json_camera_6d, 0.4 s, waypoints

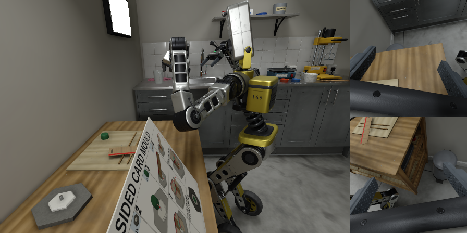R 228 -372 1270, -68 72 -14, -45 -26 86, 110. L 1 -213 883, -5 29 95, 91 41 -8, 105. Base. Camera 1276, -3 -93 -36
{"right": {"position": [0.228, -0.372, 1.270], "rotation": [-0.585, -0.640, -0.499, -0.450, -0.256, 0.856], "gripper": 0.110}, "left": {"position": [0.001, -0.213, 0.883], "rotation": [0.414, -0.864, 0.288, 0.909, 0.410, -0.076], "gripper": 0.105}, "base": [0.000, 0.000, 0.000]}

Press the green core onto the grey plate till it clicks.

{"right": {"position": [0.228, -0.371, 1.270], "rotation": [-0.585, -0.639, -0.499, -0.450, -0.256, 0.856], "gripper": 0.110}, "left": {"position": [-0.116, -0.108, 0.915], "rotation": [0.054, -0.927, 0.372, 0.945, 0.168, 0.280], "gripper": 0.062}, "base": [0.000, 0.000, 0.000]}
